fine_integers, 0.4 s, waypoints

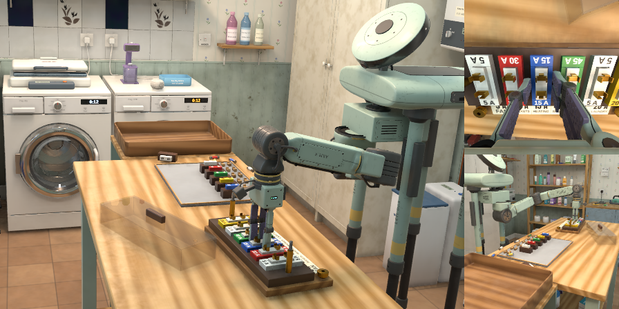R 671 392 69, 0 0 -100, 11 -99 0, 35. Base. Camera 1213 1740 708, -30 -91 -28, -95 30 6
67148,39241,6855,31331,1759,-14,3510,0,0,0

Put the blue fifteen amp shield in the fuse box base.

67148,39241,6855,31342,1632,-46,5010,1,75,0
